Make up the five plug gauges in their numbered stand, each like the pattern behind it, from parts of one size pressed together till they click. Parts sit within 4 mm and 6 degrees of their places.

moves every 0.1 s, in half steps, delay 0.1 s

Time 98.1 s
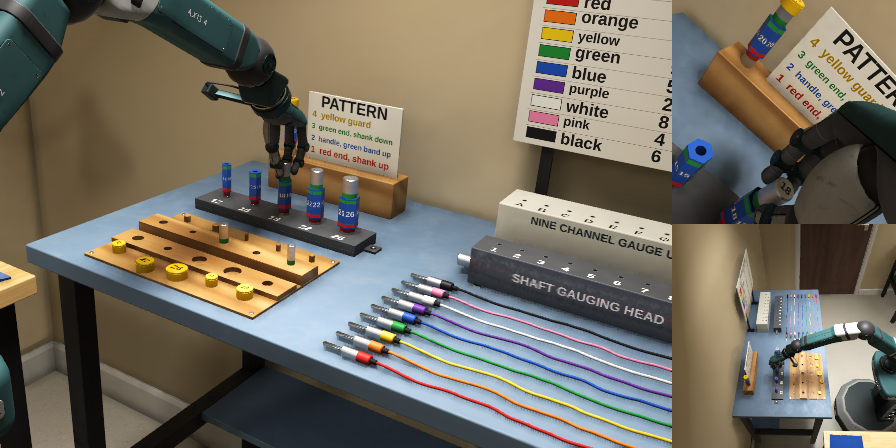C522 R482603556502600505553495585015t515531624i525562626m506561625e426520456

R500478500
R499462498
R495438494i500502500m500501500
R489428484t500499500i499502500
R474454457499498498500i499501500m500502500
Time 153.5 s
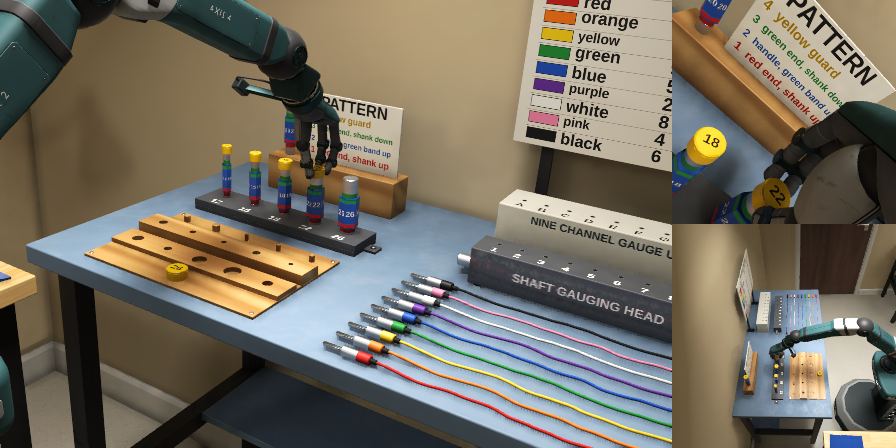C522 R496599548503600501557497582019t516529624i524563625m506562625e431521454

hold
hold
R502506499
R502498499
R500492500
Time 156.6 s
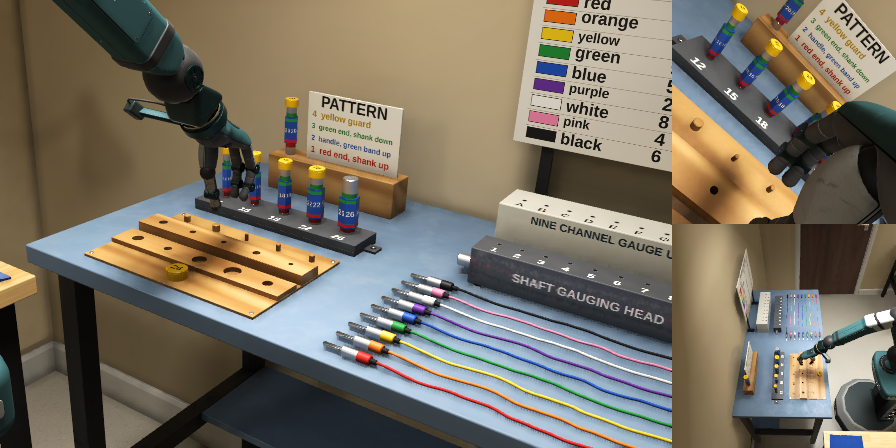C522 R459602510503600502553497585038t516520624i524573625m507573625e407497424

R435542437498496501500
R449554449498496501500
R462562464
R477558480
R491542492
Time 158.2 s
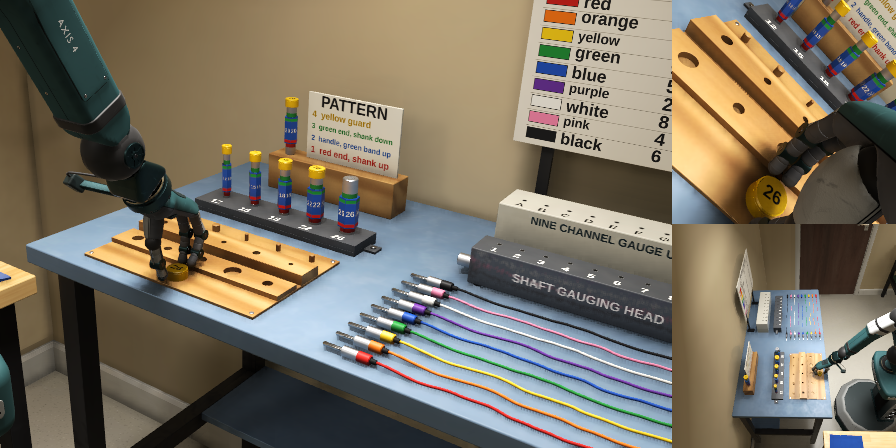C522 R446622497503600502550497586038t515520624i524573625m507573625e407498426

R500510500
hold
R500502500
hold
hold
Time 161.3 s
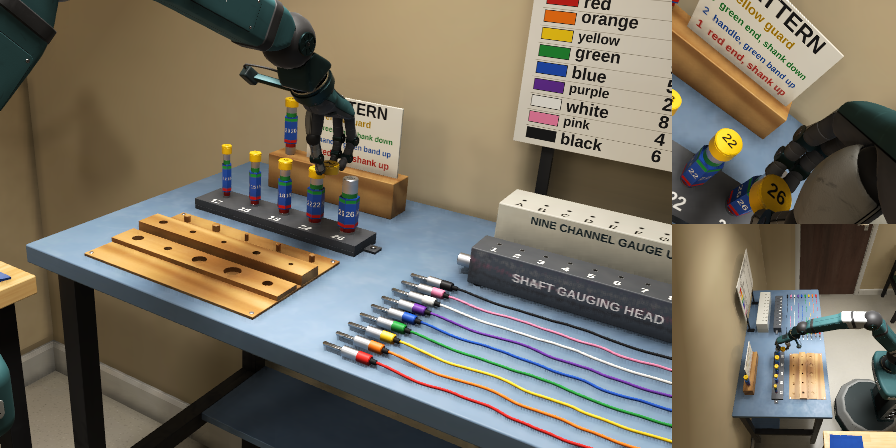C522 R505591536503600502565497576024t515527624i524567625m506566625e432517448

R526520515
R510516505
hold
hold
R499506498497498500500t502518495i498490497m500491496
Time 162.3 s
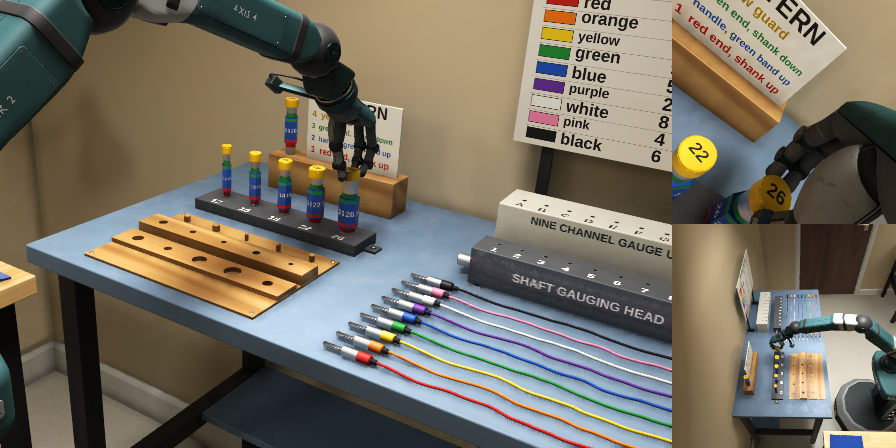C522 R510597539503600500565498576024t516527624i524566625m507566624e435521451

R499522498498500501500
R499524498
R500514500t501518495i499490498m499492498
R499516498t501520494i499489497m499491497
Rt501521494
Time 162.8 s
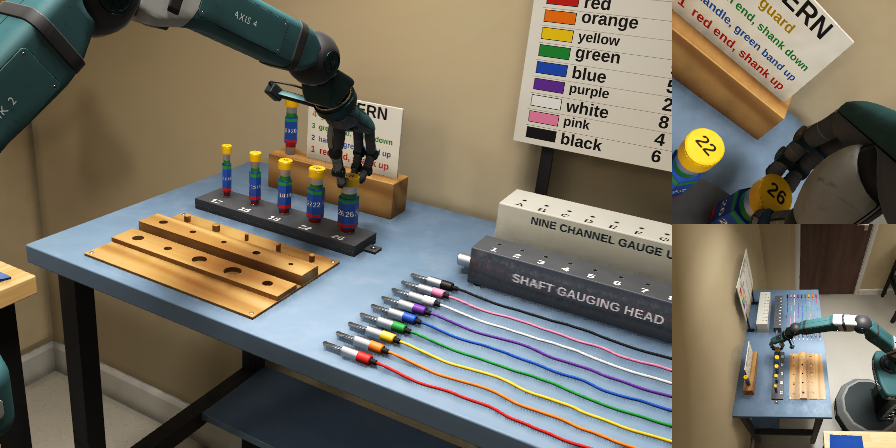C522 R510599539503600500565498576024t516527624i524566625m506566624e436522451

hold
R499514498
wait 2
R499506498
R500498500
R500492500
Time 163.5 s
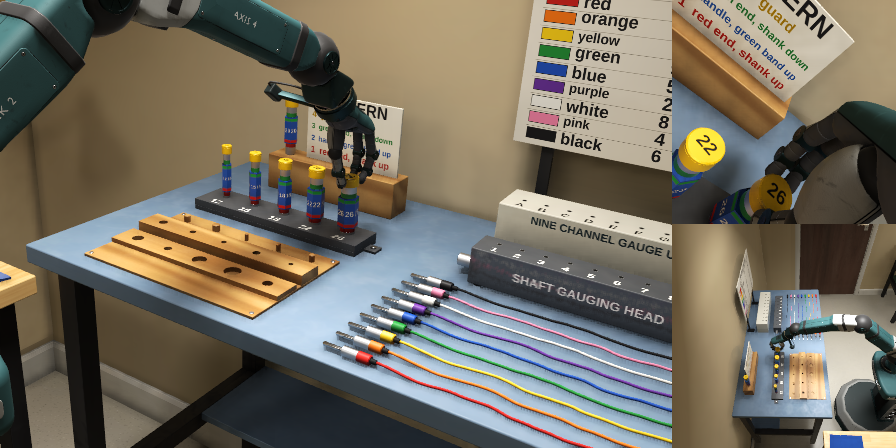C522 R510599539503600500565498576024t516527624i524566625m506565624e436522451

R500488500
R500488500t501514496i498492498m500494498
Rt501517496i498491498m500493498
Rt501519494i498490497m500492497
Rt501521494i499488497m500490497
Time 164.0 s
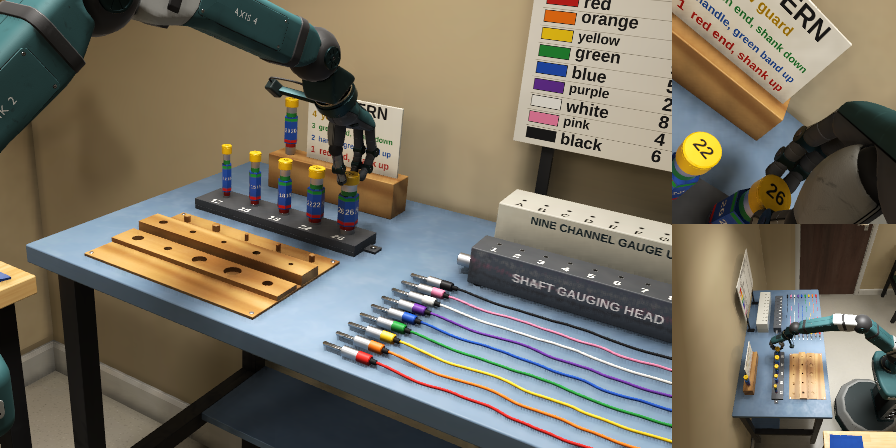C522 R510598539502600500565499576024t515527624i524567625m506566625e436522451

R499498498t501516496i499491498m500493498
R499504498t500505499i500497499m500498499
R500510500t500499500i499501500m500501500
Rt500497500i499504500m500503500
Rt500495500i499506500m500505500
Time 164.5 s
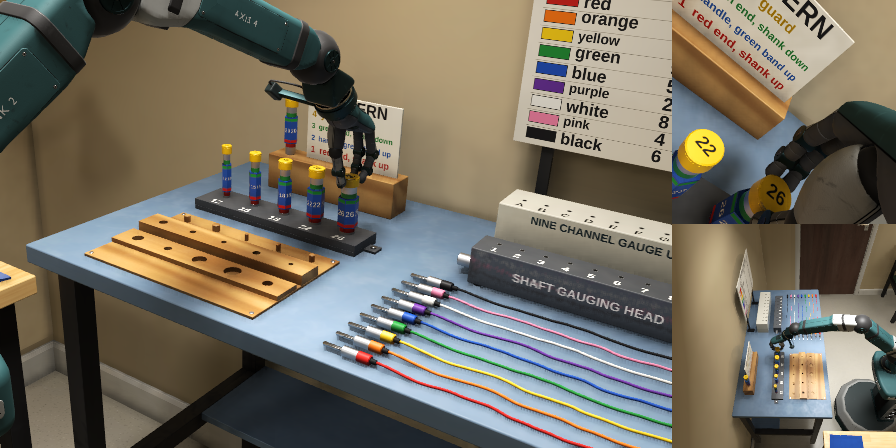C522 R510599539502600500565498576028t515525624i523568625m507568625e436522451

Rt500485500i500516500m500516500
Rt500487500i500513500
R500498500t500491500i501508500m500510500
R500494500m500502500
R499480498
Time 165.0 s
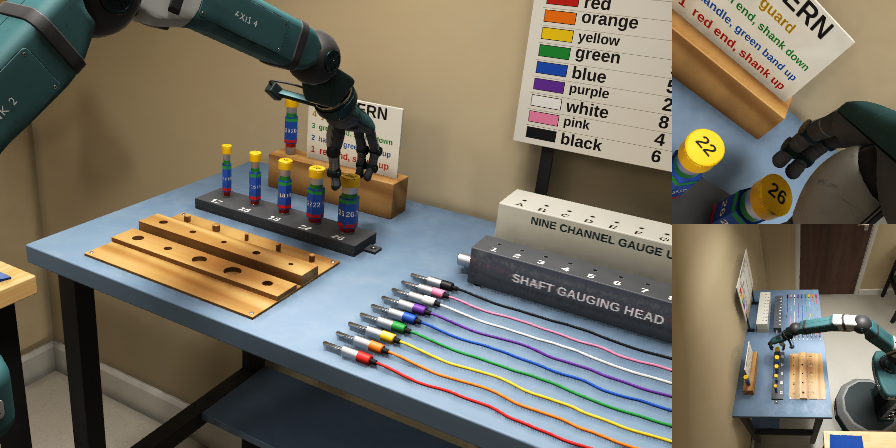C522 R510599539502600500565499576055t515512625i524582626m507583625e436522451

R490466495
R464458486500498500500
R435458477498496501500
R416462469498494501500
R410470466498492501500
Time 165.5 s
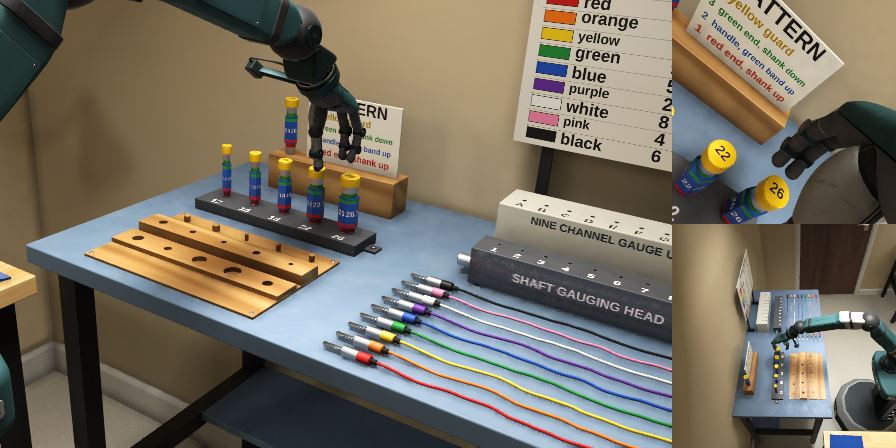C522 R500590535502600500563499578055t515511625i524582626m507582625e430515446

R408476466498492501500
R406478467500492503500
R406478467500492503500
R407478469500490503500
R414482471498490501500
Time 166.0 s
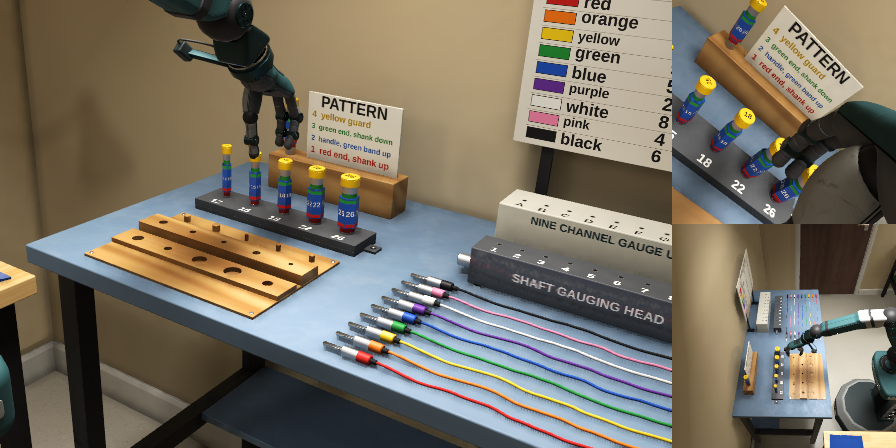C522 R473582525502600501556499583055t515511625i524582626m507582625e412500430

R424490473497492503500
R442500481498494504500
R462508490
R482506497498498501500
R493502501
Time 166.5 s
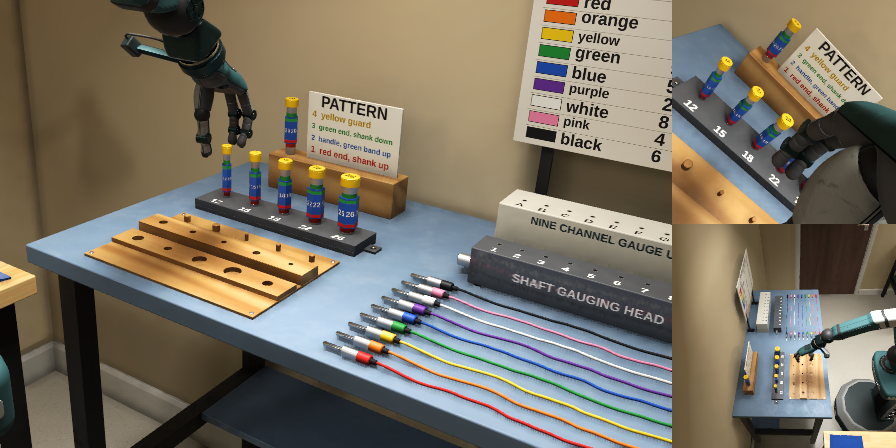C522 R460582520500600500552500585055t515511625i524582626m507582625e405497423

hold
R500500500500500500500
hold
hold
hold
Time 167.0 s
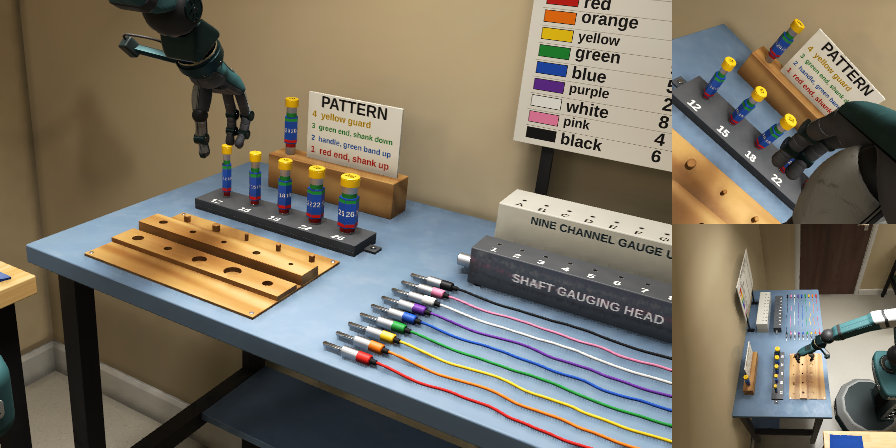C522 R459582520500600500552500586055t515511625i524582626m507582625e405497423

hold
hold
hold
hold
hold
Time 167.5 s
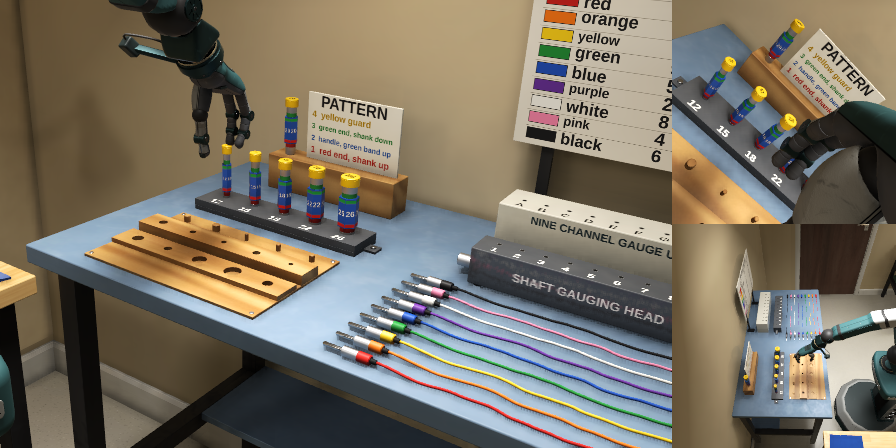C522 R459582520500600500552500586055t515511625i524582626m507582625e405497423

done
